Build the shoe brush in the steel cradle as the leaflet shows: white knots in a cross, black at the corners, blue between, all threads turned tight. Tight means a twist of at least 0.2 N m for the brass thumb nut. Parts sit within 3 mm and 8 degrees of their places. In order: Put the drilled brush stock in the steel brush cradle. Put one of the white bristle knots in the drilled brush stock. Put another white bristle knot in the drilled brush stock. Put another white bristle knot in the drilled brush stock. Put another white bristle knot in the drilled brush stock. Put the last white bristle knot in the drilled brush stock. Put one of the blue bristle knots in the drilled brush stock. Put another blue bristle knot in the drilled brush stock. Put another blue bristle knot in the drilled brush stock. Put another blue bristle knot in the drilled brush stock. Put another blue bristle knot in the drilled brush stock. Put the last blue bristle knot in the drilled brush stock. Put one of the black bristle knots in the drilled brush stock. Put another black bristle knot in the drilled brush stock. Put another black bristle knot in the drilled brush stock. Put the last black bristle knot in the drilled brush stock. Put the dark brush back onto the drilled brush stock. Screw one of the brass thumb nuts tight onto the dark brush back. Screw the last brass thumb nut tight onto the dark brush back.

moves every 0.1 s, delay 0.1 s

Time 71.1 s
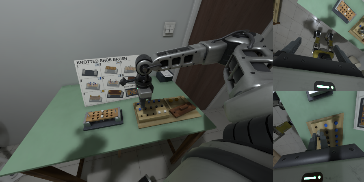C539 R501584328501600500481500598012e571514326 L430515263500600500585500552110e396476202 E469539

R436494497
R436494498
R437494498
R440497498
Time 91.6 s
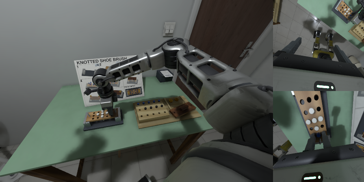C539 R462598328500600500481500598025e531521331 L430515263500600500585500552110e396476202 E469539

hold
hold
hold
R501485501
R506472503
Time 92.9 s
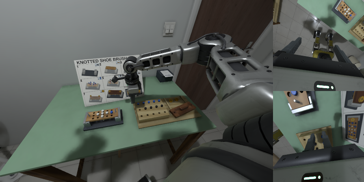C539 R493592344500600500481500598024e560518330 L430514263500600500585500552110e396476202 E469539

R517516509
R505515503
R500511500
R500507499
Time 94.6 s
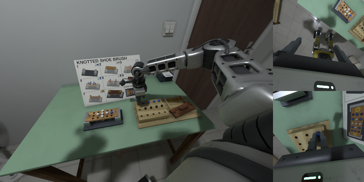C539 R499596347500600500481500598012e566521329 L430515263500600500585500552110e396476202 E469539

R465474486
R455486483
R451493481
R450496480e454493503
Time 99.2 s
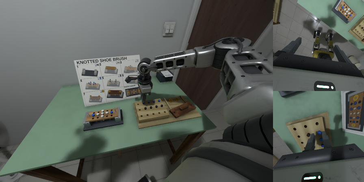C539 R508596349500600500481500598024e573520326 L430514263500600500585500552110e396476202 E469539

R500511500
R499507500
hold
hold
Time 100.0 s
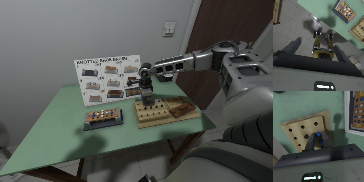C539 R508602349500600500481500598024e573522327 L430514263500600500585500552110e396476202 E469539

hold
hold
R500498500
R500479500
R497460499
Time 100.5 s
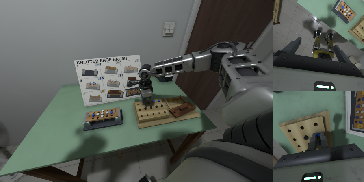C539 R508602349500600500481500598012e572522327 L430515263500600500585500552110e396476202 E469539

R481461494e490483502
R463474488e471484509
R452485484e459489512
R448492482e456491510
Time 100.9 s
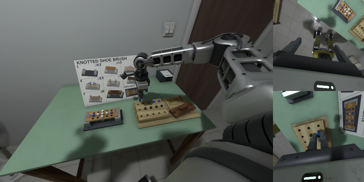C539 R500588347500600500481500598012e568516328 L430515263500600500585500552110e396476202 E469539

R447495482
R447495482
R447495482
R449496483
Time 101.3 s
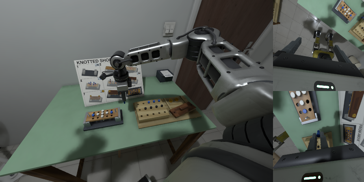C539 R480585340501600500481500598012e546513331 L430515263500600500585500552110e396476202 E469539

R455500485
R464506488
R480511493
R494513498
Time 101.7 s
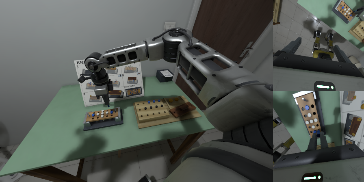C539 R457585332501600500481500598012e527515330 L430515263500600500585500552110e396476202 E469539

R500510501
R501507501
R500504500
hold
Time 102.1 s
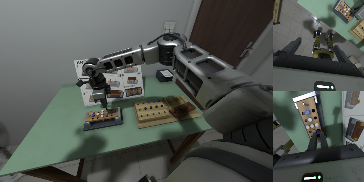C539 R455589331500600500481500598012e526517330 L430515263500600500585500552110e396476202 E469539

hold
hold
R501504500
R501509500
R500514500
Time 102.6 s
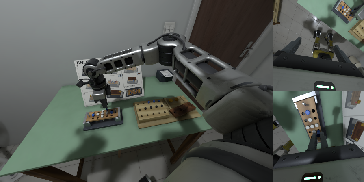C539 R455590331500600500481500598012e525518330 L430515263500600500585500552110e396476202 E469539

R499517500e498506500
R500514500e498504500
R500507500500500500512e500502500
hold
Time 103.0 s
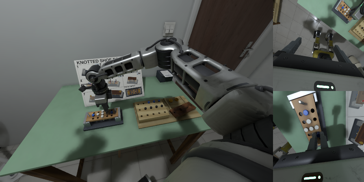C539 R456597331500600500481500598012e525520330 L430515263500600500585500552110e396476202 E469539

hold
R500500500
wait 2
R506488502
R515478505
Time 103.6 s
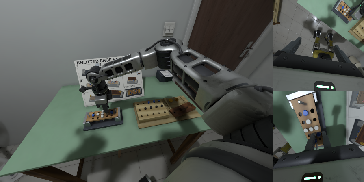C539 R455597331500600500481500598024e524521330 L430515263500600500585500552110e396476202 E469539

R531481510
R547492514
R556499518
R559502519e556498498
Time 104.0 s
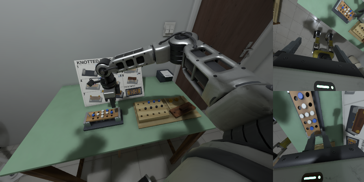C539 R466590334500600500481500598024e538516332 L430515263500600500585500552110e396476202 E469539

R560504519e554501494
R560504519e554504490
R559504519e552504486
R556504518
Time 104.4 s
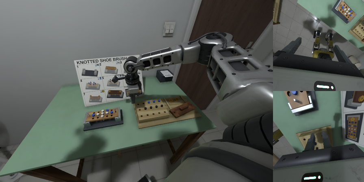C539 R491591343500600500481500598024e563517329 L430515263500600500585500552110e396476202 E469539

R546508515
R534513510
R518515506
R506514502
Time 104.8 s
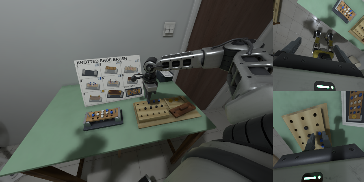C539 R515595350500600500481500598024e579520323 L430515263500600500585500552110e396476202 E469539

R500511500
R499507500
hold
R500501500
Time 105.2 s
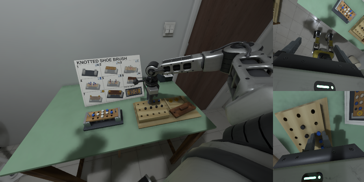C539 R517600351500600500481500598024e579522323 L430515263500600500585500552110e396476202 E469539

R500500500
hold
R500501500
R500506500
R500510500
R500507500
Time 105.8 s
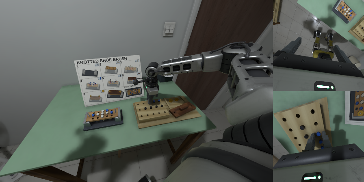C539 R517601351500600500481500598024e579523324 L430515263500600500585500552110e396476202 E469539

hold
R500500500
R500500500500500500475
hold
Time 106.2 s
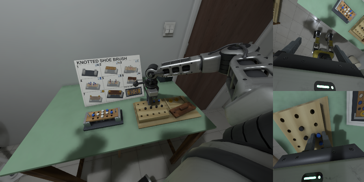C539 R517603351500600500481500598024e579523324 L430515263500600500585500552110e396476202 E469539

hold
hold
R500488500
R500467500
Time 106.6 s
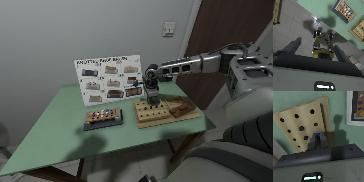C539 R517603351500600500481500598012e579523324 L430515263500600500585500552110e396476202 E469539

R491458495
R474465487e487484505
R460478481e471484512
R453488478e464487514
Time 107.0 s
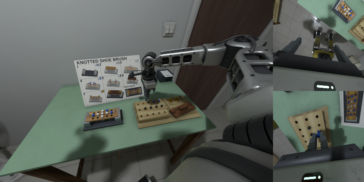C539 R511588348500600500481500598012e578518324 L430515263500600500585500552110e396476202 E469539

R450493477e460489513
R450494476
R450494476
R450495476
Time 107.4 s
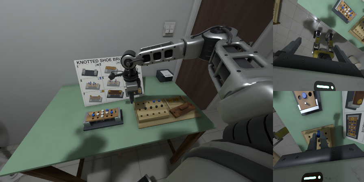C539 R488583337501600500481500598012e560513329 L430514263500600500585500552110e396476202 E469539

R450495476
R450495476e451495499
R455500479e455496496
R464510483
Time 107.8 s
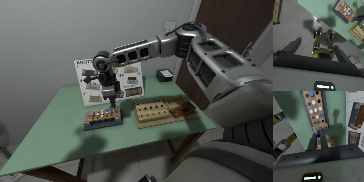C539 R466581326501600500481500598012e538511331 L430515263500600500585500552110e396476202 E469539

R477516489
R490516496
R499513499
R501508500
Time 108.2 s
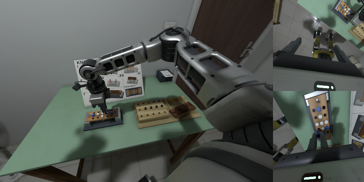C539 R457588322500600500481500598012e526513329 L430515263500600500585500552110e396476202 E469539

R500504501
R500502501
hold
hold
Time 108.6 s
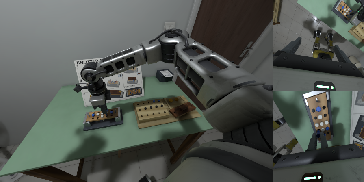C539 R457589322500600500481500598012e526515329 L430515263500600500585500552110e396476202 E469539

R500505500
R500510500
R500515500
R500516500
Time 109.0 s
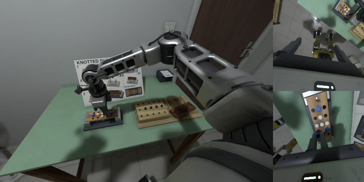C539 R457592322500600500481500598012e526516330 L430515263500600500585500552110e396476202 E469539

R500512500
R500506500500500500512
R500503500
R500501500
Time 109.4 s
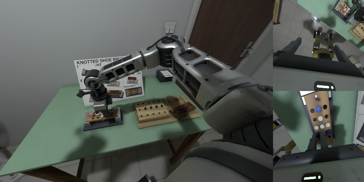C539 R457597322500600500481500598012e525518330 L430515263500600500585500552110e396476202 E469539

hold
hold
hold
hold
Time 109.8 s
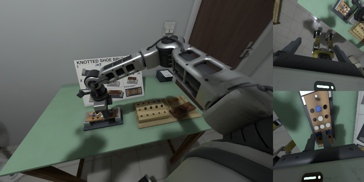C539 R457597322500600500481500598024e525519330 L430515263500600500585500552110e396476202 E469539

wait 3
R505488502
R513478506
R528481513
R543492519500500500500
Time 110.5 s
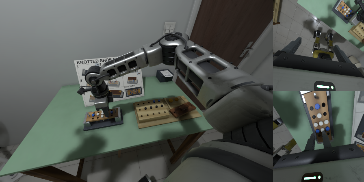C539 R460592324500600500481500598024e529516330 L430515263500600500585500552110e396476202 E469539

R551499523
R554502523e553498498
R555502524
R555503524
